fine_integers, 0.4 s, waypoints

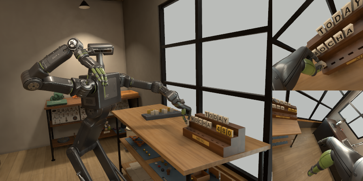R 304 -388 465, 0 0 -100, 100 0 0, 96, tips 15 -12 123, 21 106 124, 4 106 125, -13 107 122, -28 104 102. L 598 217 123, 4 5 -100, -61 -79 -6, 1, tips 15 -34 124, 16 -56 126, 7 -45 63, -10 -42 56, -22 -41 51. Base. Camera 956 -1159 566, -48 86 -15, 88 48 -6
30372,-38802,46544,-22197,-22212,-5,9600,1497,-1206,12306,2111,10566,12424,396,10633,12532,-1254,10669,12162,-2815,10436,10222,59812,21709,12315,-29157,10030,-363,105,1509,-3416,12416,1650,-5573,12583,670,-4470,6320,-1044,-4195,5633,-2169,-4107,5133,0,0,0

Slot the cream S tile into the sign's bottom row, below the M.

30452,-38761,46543,-22201,-22212,-15,9600,1492,-1201,12307,2112,10562,12425,393,10631,12533,-1256,10666,12164,-2816,10434,10224,59832,21733,11513,-29155,10010,-358,0,1743,-4805,11996,1866,-4134,12045,669,-4467,6304,-977,-4140,5679,-2122,-4106,5122,25,-24,1
